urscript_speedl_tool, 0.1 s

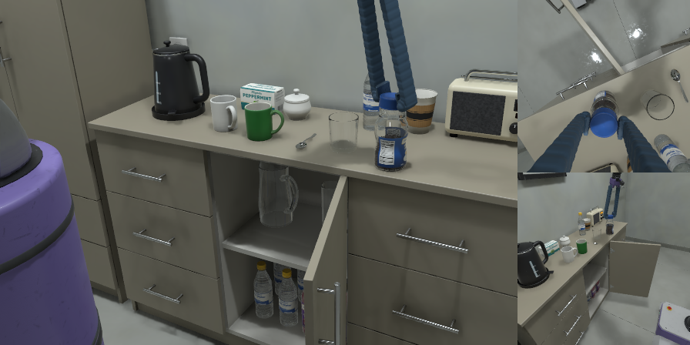R 297 401 1269, 22 97 13, -46 -1 89, 63. Camera 1386, -2 42 91, 100 6 0

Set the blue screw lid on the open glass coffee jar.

speedl(in_tool([0.011, -0.002, 0.023, -0.08, -0.27, 0.02]), a=5)
rq_move(184)
